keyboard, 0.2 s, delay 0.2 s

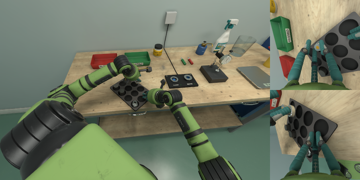R 61 547 418, -43 69 58, 90 35 25, 8. L 19 487 511, 32 81 48, 50 29 -82, 28. Camera 1467, 0 76 65, 100 0 0

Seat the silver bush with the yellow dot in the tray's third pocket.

R> x4 L> a16 f9 s28 e6 x28
